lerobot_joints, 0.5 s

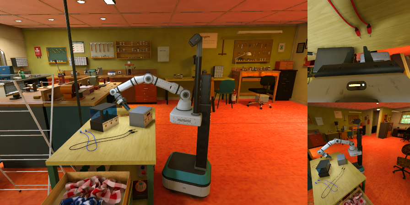R joints -22 61 56 12 104 -164, 579 253 76, -66 -5 -75, 8 -100 0, 29. Torso joints 490. Base. Camera -207 1676 569, 33 -91 -26, -94 -34 -1
{"j1.pos": -21.7, "j2.pos": 60.6, "j3.pos": 55.6, "j4.pos": 11.7, "j5.pos": 103.7, "j6.pos": -164.1, "grip.pos": 26, "t1.pos": 489.6, "forward.pos": 0.0, "left.pos": 0.0, "turn_left.pos": 0.0}

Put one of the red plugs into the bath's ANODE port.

{"j1.pos": -21.7, "j2.pos": 61.2, "j3.pos": 55.4, "j4.pos": 11.7, "j5.pos": 103.5, "j6.pos": -164.2, "grip.pos": 26, "t1.pos": 489.6, "forward.pos": 0.0, "left.pos": -0.1, "turn_left.pos": 0.0}
